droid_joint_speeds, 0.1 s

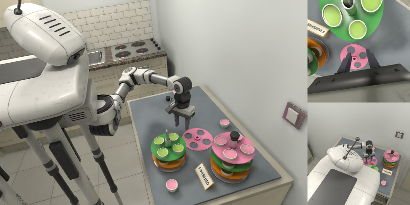R joints -67 94 77 128 74 97 78, 593 4 154, -6 -5 -100, -63 78 0, 44. Torso joints 687. Base. Camera 363 -662 808, 13 81 -58, 97 -23 -11

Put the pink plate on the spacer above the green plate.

[0.26, -0.26, 0.34, -0.70, 0.18, -0.01, 0.85, 0.60, 0.000, 0.000, 0.000, 0.00]
